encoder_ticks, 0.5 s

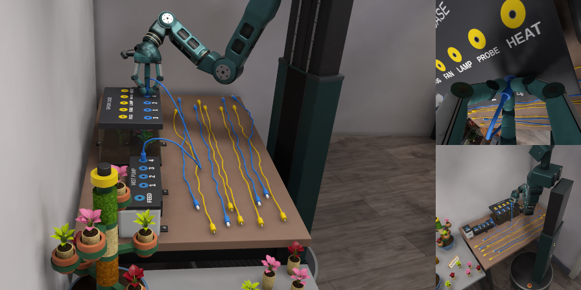R joints 50 15 108 52 -100 147, 407 -189 949, 13 34 -93, -97 -14 -19, 8, tips 0 -12 150, 11 6 150, -11 6 150. Torso joints 722. Base. Camera 954 1228 1529, -46 -77 -45, -88 47 8
2621,2219,3281,2643,916,3725,8,0,-12,150,11,6,150,-11,6,150,722,0,0,2048

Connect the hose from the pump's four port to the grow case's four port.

2614,2218,3276,2632,913,3719,26,0,15,131,-21,-12,122,22,-13,121,721,0,0,2048
